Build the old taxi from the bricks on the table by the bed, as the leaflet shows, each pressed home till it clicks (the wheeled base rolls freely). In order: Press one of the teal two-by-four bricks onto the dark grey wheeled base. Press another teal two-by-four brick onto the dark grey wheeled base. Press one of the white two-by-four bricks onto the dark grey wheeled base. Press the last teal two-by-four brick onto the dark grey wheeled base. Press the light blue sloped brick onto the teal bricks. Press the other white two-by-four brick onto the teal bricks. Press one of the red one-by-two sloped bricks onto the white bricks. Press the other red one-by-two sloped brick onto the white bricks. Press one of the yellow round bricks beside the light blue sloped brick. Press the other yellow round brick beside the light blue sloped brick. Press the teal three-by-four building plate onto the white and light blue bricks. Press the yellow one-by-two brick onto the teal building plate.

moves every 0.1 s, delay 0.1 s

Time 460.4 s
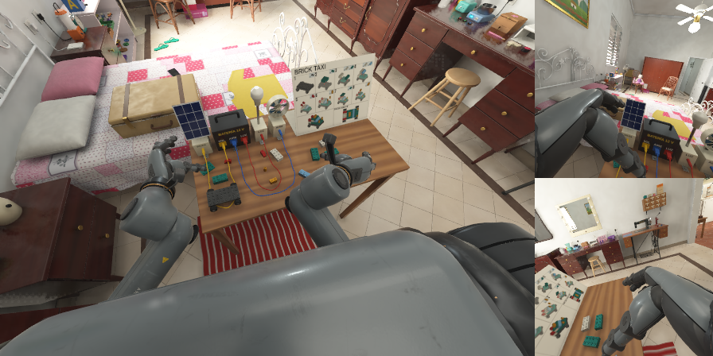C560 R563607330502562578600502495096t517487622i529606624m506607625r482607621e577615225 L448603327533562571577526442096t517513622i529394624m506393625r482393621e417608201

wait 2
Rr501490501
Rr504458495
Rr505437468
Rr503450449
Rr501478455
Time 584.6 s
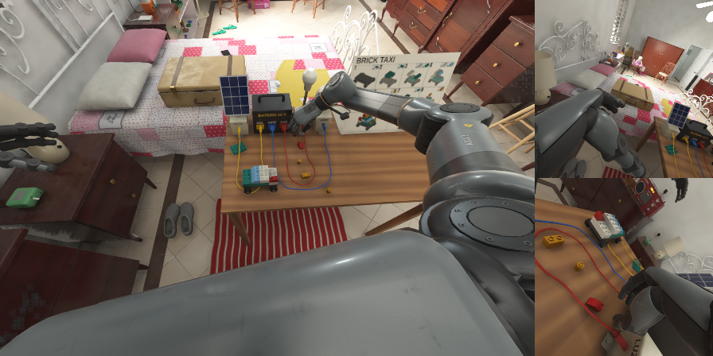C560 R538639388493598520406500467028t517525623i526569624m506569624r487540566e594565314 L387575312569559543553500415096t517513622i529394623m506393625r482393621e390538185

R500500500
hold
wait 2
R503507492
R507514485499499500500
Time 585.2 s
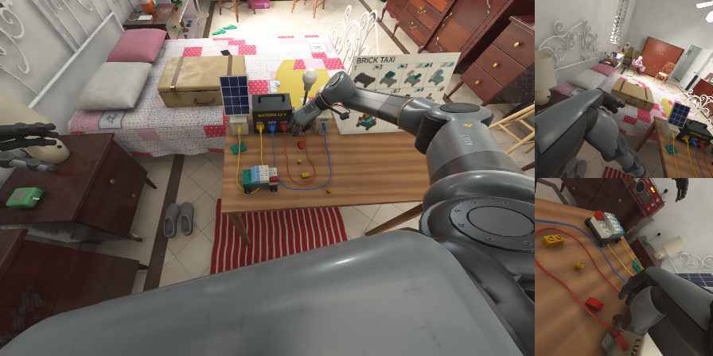C560 R538639388493598520406500467028t517525623i526569624m506569624r487540566e596565314 L387575312569559543553500415096t517513622i529394623m506393625r482393621e390538185

R508518485
R506519489t500502500i500499500m500498500
R503519493t500504499m500499500
R500517498t501516496i500494499m500494498r500500498
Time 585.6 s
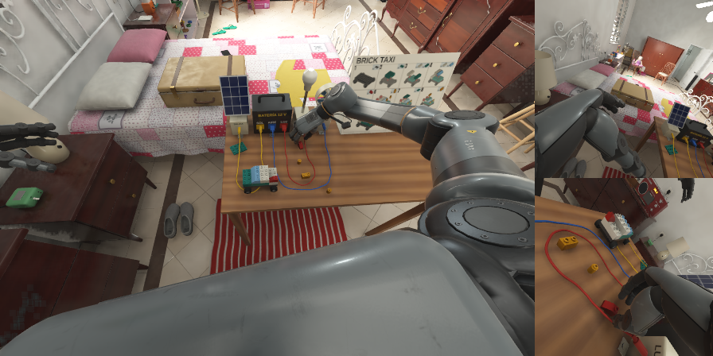C560 R541647382493598519406500466026t517526623i526569624m506568624r487540566e597569311 L387575312569559543553500415096t517513622i529394623m506393625r482393621e390538185

R500510500t500501500i500498500m500499500r500500501
R500503500t501509498i500496499m500495499r500500499
Rt502512497i500494499m500493498r500500497
Rt503522492i499489497m500489496r500500497
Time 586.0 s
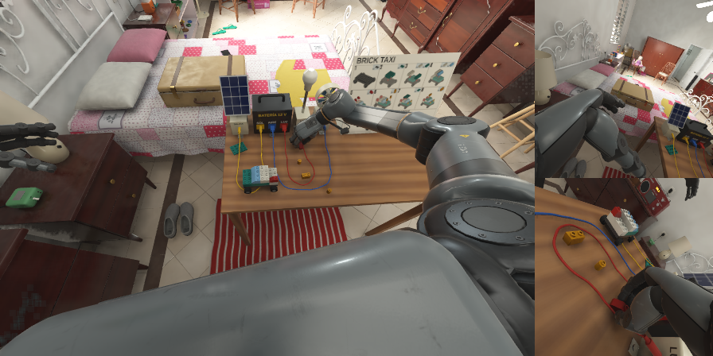C560 R541651382493598519406500466014t517534622i525565623m506564623r487540566e597570311 L387575311569559543553500415096t517513622i529394623m506393625r482393621e390538185

Rt504529487i499485495m500485494r500500497
Rt505529486i499484495m500485494r500500497
Rt505529486
Rt505530485i499484494m500484492r500500497
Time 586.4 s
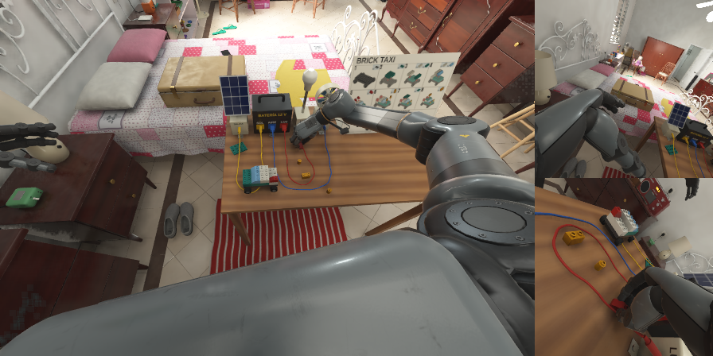C560 R541651382493598519406500466009t516537621i525563624m506562623r487540562e597570311 L387575312569559543553500415096t517513622i529394623m506393625r482393621e390538185

Rt505531485i499483494m500483492
Ri499482494r500501497
hold
Re499491503
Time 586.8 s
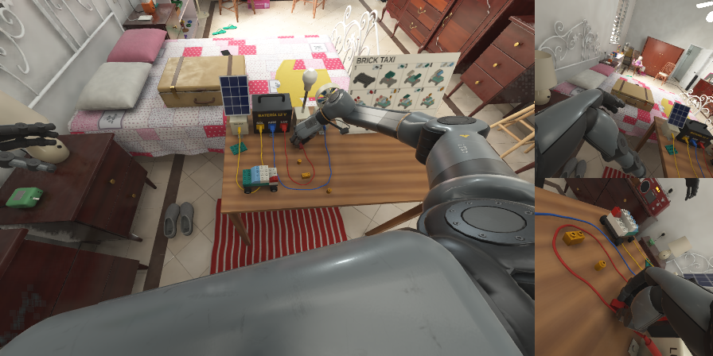C560 R541651382493598519406500466009t516537622i525563624m506562624r487541558e597570311 L387575312569559543553500415096t517513622i529394623m506393625r482393621e390538185

Rt506532484m500482492r500501499e499484505
R501501500e498483507
R502501500500500499500e498484506
Re497484506
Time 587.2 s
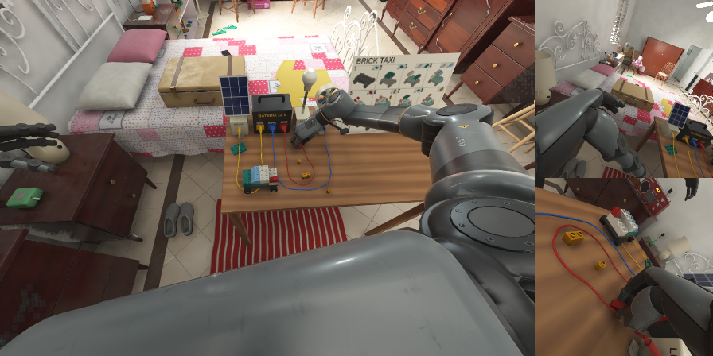C560 R541651382493598519406500466009t516537622i525563624m506562624r487542557e596563314 L387576312569559543553500415096t517513622i529394623m506393625r482393621e390539185

Re496485506
Re495485506
Re494485506
R501501500e493485506
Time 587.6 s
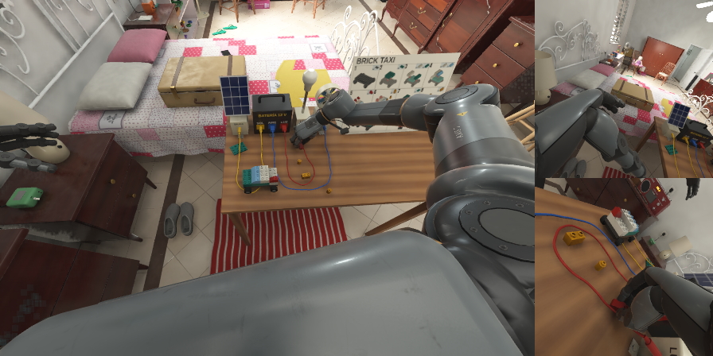C560 R541651382493598519406500466009t516537622i525563624m506562624r487542557e594558316 L387576312569559543553500415096t517513622i529394623m506393625r482393621e390539185

Re492486506
R501493499
R501479499500501500500
R497470496503507501500
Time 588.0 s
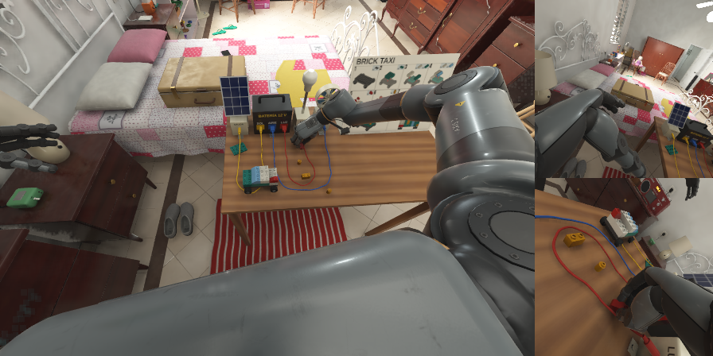C560 R541647382493598519406500467009t516537622i525563624m506562624r487542557e593550318 L387576311569559543553500415096t517513622i529394623m506393625r482393621e390539185

R491470490508516501500
R486477484512523501500
R484486482515526502500
R483493482515527501500
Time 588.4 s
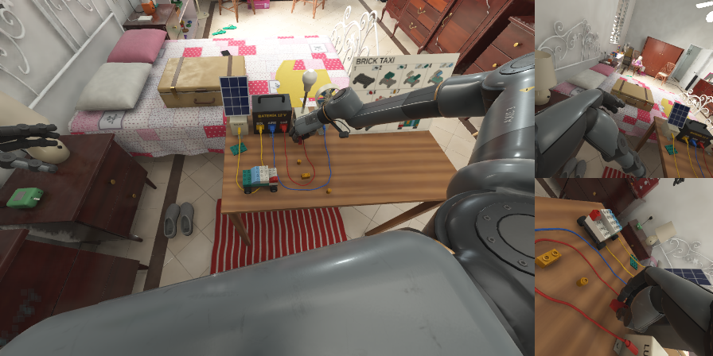C560 R536638377500593536400501497009t516537622i525563624m506562624r487542557e606540309 L387576312569559543552500415096t517513622i529394623m506393625r482393621e390539185

R483496483514528499500e515504486
R482497483514529498500e504510496
R482498481512529497500e494513506
R480496481508529498500
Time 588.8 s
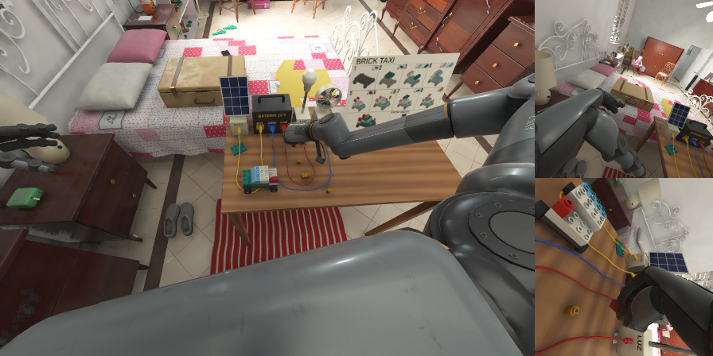C560 R530636370520584549408499540009t516537622i525563624m506562624r487542557e609543306 L387576312569559543553500415096t517513622i529394623m506393625r482393621e390539185

R480495479503531500500
R479494476499531503500
R478491474495529507500e478510517
R479488473494528510500e480508514
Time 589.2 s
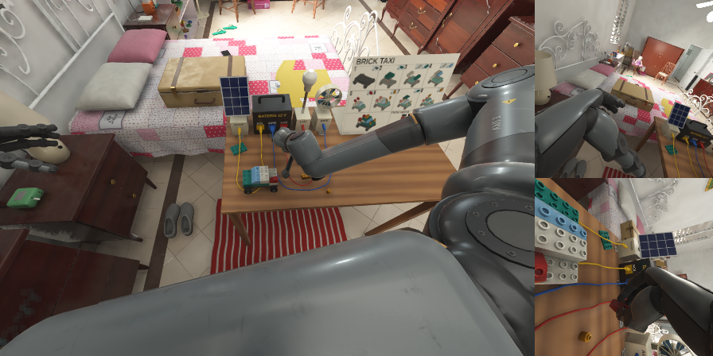C560 R523633361535586538431496573009t516537622i525563624m506562624r487542557e603548312 L387576312569559543553500415096t517513622i529394623m506393625r482393621e390539185

R479485472494528513500e483508511
R480485472494526514500
R481486473495525514500
R485494479497520512500
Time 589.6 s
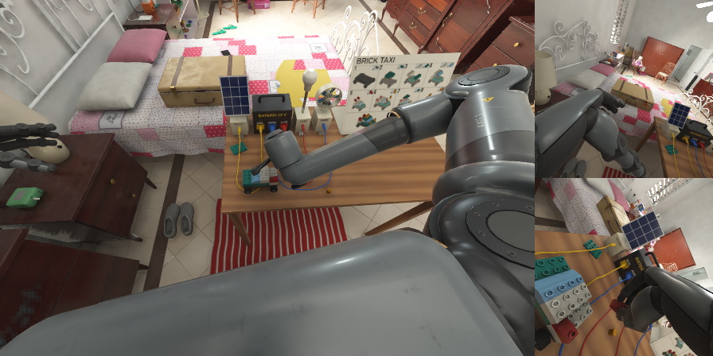C560 R513626346525596514472494596009t516537622i525563624m506562624r487542557e595552317 L387576312569559543553500415096t517513622i529394623m506393625r482393621e390539185

R491508487498512508500
R496513493499506503500
hold
R500502500
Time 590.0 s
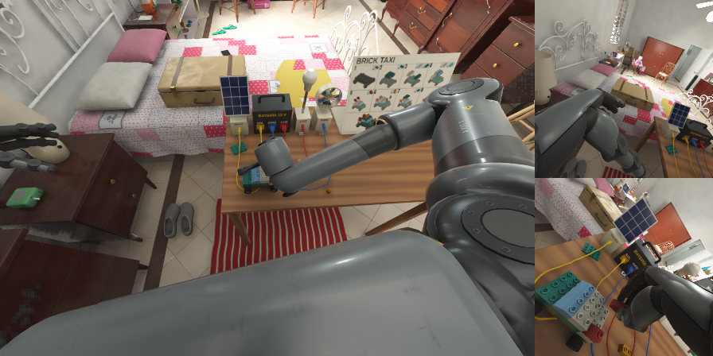C560 R510629342520598509484494599009t516537622i525563624m506562624r487542557e592556318 L387576311569559543553500415096t517513622i529394623m506393625r482393621e390539185

R500500500500500500500
R500500500
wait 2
R500508501500500501500
R500516502500501502500e498505500
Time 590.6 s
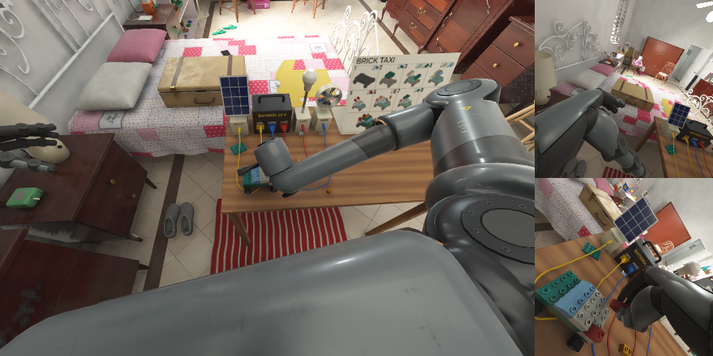C560 R510629342520598509484494599009t516537622i525563624m506562624r487542557e592557318 L387576312569559543553500415096t517513622i529394623m506393625r482393621e390539185

R499518502
R498515502
R499509500
hold
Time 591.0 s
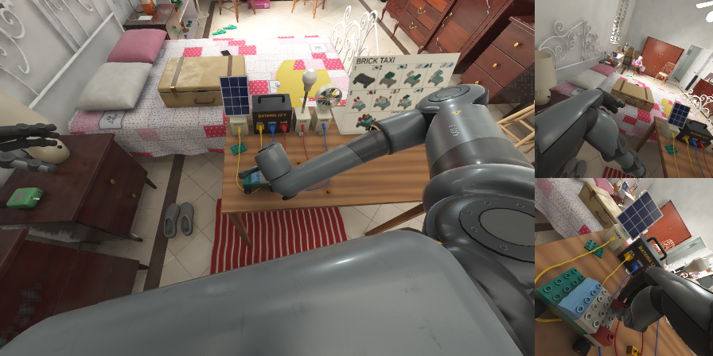C560 R509636343518598508485494599009t516537622i525563624m506562624r487542557e591560318 L387576312569559543553500415096t517513622i529394623m506393625r482393621e390539185

R500500500501500501500
hold
R500500500500500500500
hold
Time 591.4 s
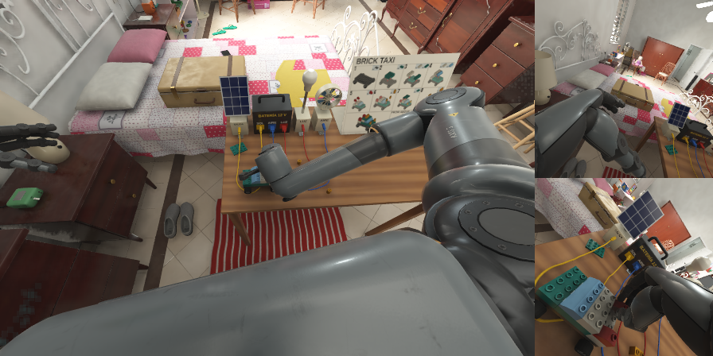C560 R509637343518598509485494599009t516537622i525563624m506562624r487542557e591560318 L387576312569559543553500415096t517513622i529394623m506393625r482393621e390539185

hold
R500501500
R500503500
R500504499
hold
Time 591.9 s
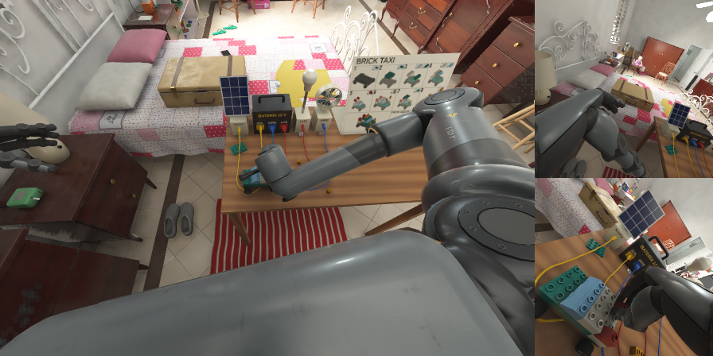C560 R509638343518598509485494599009t516537622i525563624m506562624r487542557e591561318 L387576312569559543553500415096t517513622i529394623m506393625r482393621e390539185

R501503499500500499500
R501504498
R502506498499500498500
R502509498499500497500i498481493m500481491r500501499
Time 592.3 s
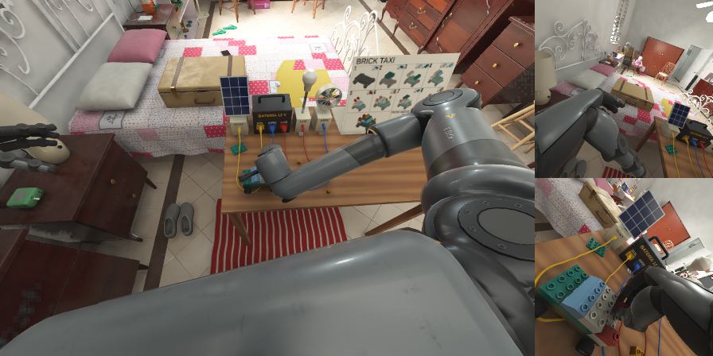C560 R509638343518598510485493599009t516537622i525563624m506562624r487542557e590561318 L387576312569559543553500415096t517513622i529394623m506393625r482393621e390539185

R502508498499500498500
R503509498
R503510498
hold
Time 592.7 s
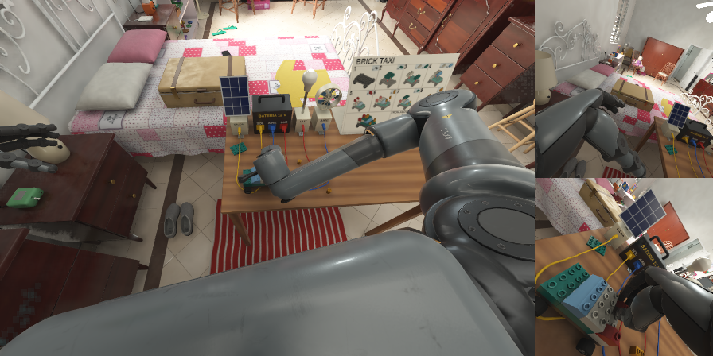C560 R509639343520597510485493599009t516537622i525563624m506562624r486543556e589562319 L387576312569559543553500415096t517513622i529394623m506393625r482393621e390539186

R503510498
R503510498497500499500
hold
hold
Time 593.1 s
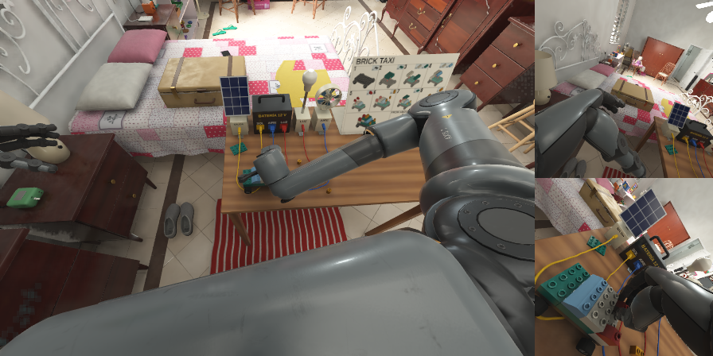C560 R509639343520597509485494599009t516537622i525563624m506562624r486543556e589562319 L387576312569559543553500415096t517513622i529394623m506393625r482393621e390539186

R502505499
R501501500499500500500t504525489i499486495m500486494
R500501500t501509497i500495498m500495498
Rt500499500i500501500m500501500
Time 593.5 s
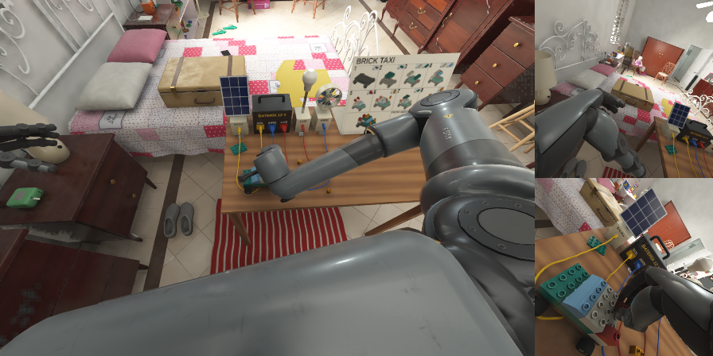C560 R509639343520598509485494599010t516536622i525563624m506562624r486543556e590562318 L387576312569559543553500415096t517513622i529394623m506393625r482393621e390539185

Ri500501500
Rt500499500i500502500m500502500
Rt500498500i500502500m500502500
Rt500497500i500503500m500503500
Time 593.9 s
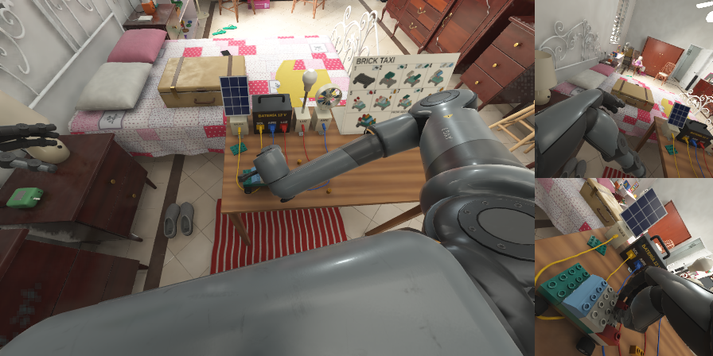C560 R509639343520598508485495599015t515534622i525566624m506565625r486543556e589562318 L387576312569559543553500415096t517513622i529394623m506393625r482393621e390539185

hold
Rt500496501i500501500m500501500r500499503
Rt501496501i500499500r500497506
Rt501496501i500499500r500498507
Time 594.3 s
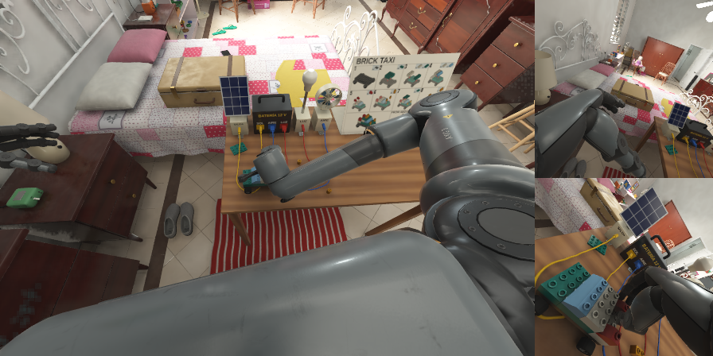C560 R509639343520598508485495599021t516530623i525568625m506567625r487542559e589562318 L387576312569559543553500415096t517513622i529394623m506393625r482393621e390539185

Rt501497501r500499506
Rr500500505
R500498500
R501488500500500499500
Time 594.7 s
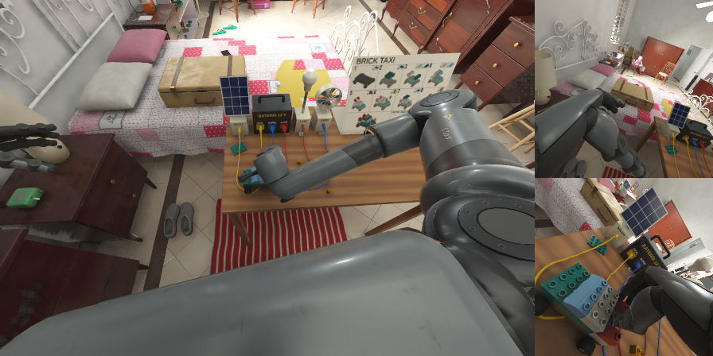C560 R509639343520598508485495599023t517527624i525567625m506567625r487541566e589562318 L387576312569559543553500415096t517513622i529394623m506393625r482393621e390539185

R504478503500498498500t500498500i500502500m500502500e504484501
R513478512501490494500e512475498
R524485520501482490500
R534493523499477493500
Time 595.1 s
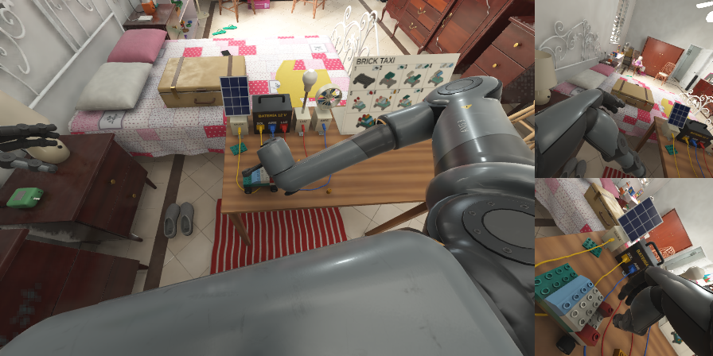C560 R515631348528595514470495595027t516525624i525569625m506569625r487541566e595553317 L387576312569559543553500415096t517513622i529394623m506393625r482393621e390539185

R540499522496475499500
R543502521492477507500
R543505521489481514500
R539508521487485516500
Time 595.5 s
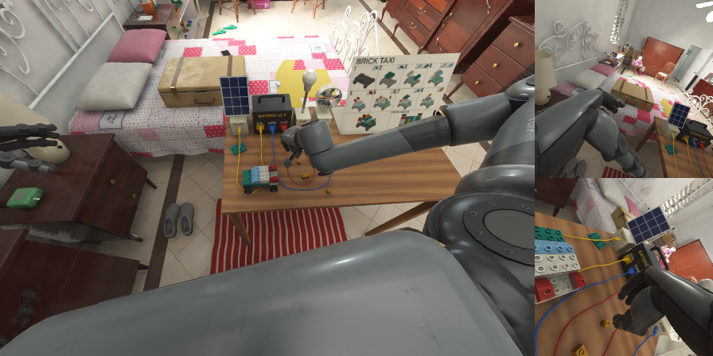C560 R532631358516598512440500580027t516525624i526569625m506569625r487541566e613542301 L387576312569559543553500415096t517513622i529394623m506393625r482393621e390539185

R534511519487488515500e508483486
R521514514492493511500
R509516507497497505500
R502513501
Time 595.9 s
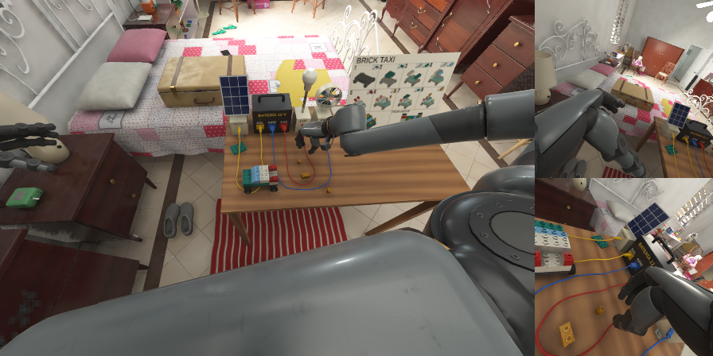C560 R541635363500600501431500572027t516525624i526569625m506569625r487541566e616537298 L387575311569559543553500415096t517513622i529394623m506393625r482393621e390538185

hold
hold
hold
hold
hold
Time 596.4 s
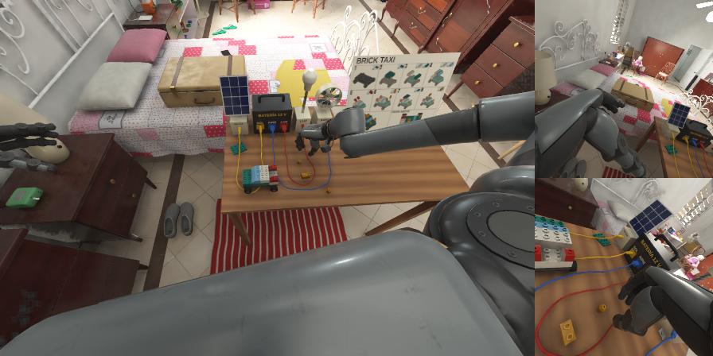C560 R542638363500600500430500572027t516525624i526569625m506569625r487541566e615538299 L387575311569559543553500415096t517513622i529394623m506393625r482393621e390538185

hold
R495508496
R489516493
R489520493
R493520495t500502500i500498500m500498500
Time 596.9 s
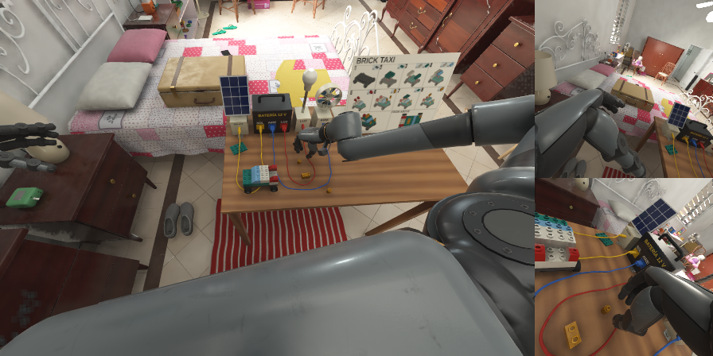C560 R539642361500600500430500572027t516525624i526569625m506569625r487541566e615544300 L387575312569559543553500415096t517513622i529394623m506393625r482393621e390538185

R496519497t501506499m500498499
R498516499500500501500t500502500m500498500
R500510500t501506499i500498500m500497500
Rt501512497i500494498m500494498r500500497
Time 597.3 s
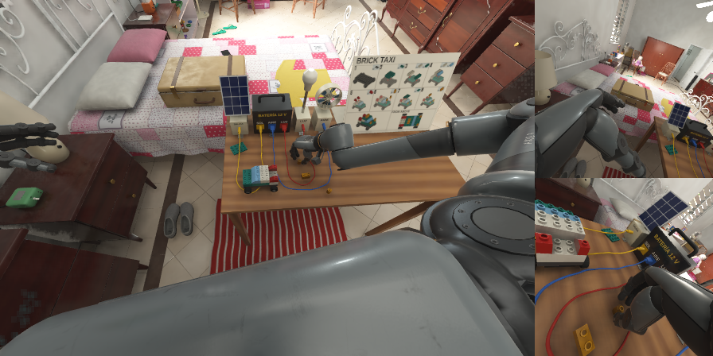C560 R537650360500600500430500572022t517528623i525567625m506567624r487541566e614550301 L387575312569559543553500415096t517513622i529394623m506393625r482393621e390538185

Rt500498500i500499500m500500501r500500501
Rt499497501i500499500m500499500r500500501
Rt499498502i500499501m500497501
Ri500497501m500495500
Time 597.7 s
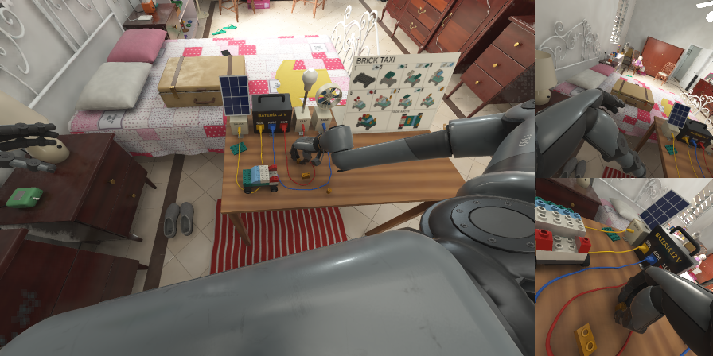C560 R537650360500600500430500572017t517530623i525564624m506564624r487541566e614550301 L387575312569559543553500415096t517513622i529394623m506393625r482393621e390538185

Rt500504500i500496500m500496500
Rt500505500i500495500m500495500
Rt500505500i499494500m500495500
Rt500501500i500499500m500499500
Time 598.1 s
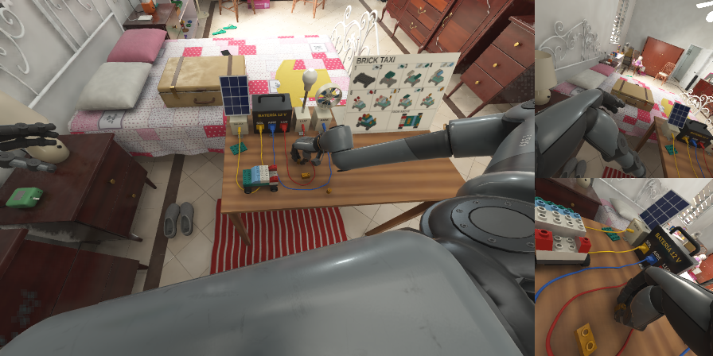C560 R537650360500600500430500572009t517534624i525560625m506559625r487541567e614550301 L387575312569559543553500415096t517513622i529394623m506393625r482393621e390538185

Rt501509497i500496498m500497498r500500499
Rt502517493i499493496m500494496r500500497
Rt503523491i499489496m500490495
Rt503521492r500500497
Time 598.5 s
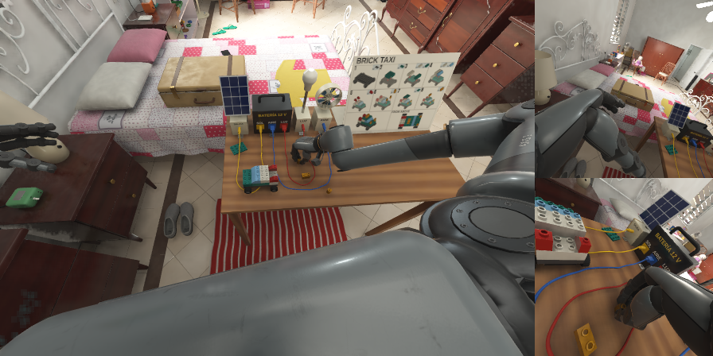C560 R537650360500600500430500572006t517536623i525560624m506558624r487541565e614550301 L387575312569559543553500415096t517513622i529394623m506393625r482393621e390538185

Ri499488496r500500497
Rr500500497
Rr500500497
hold
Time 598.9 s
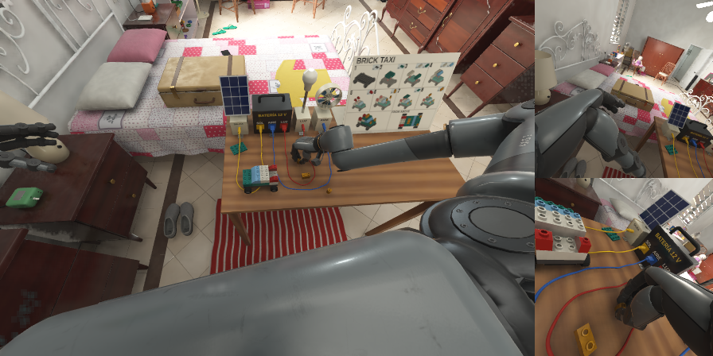C560 R537650360500600500430500572006t517536623i525560625m506558624r487541561e614550301 L387575312569559543553500415096t517513622i529394623m506393625r482393621e390538185

R500497500r500501497
R499484500
R497471500498500502500
R485467497492500509500r500501498
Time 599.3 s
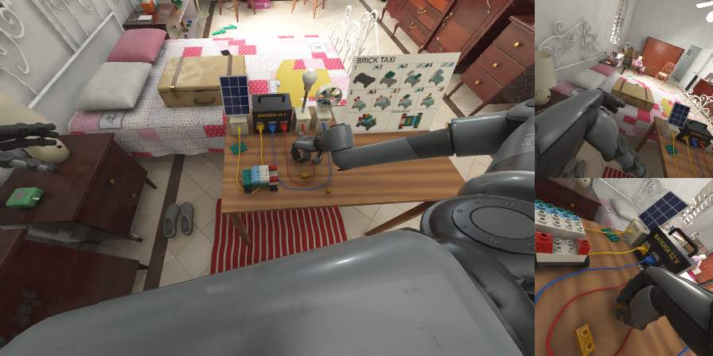C560 R537646360499600500430500572006t517536623i525560625m506558624r487542558e614545300 L387575311569559543553500415096t517513622i529394623m506393625r482393621e390538185

R472469495486499515500
R469476496485499515500e472459524
R471484497487499514500
R475487499489499512500
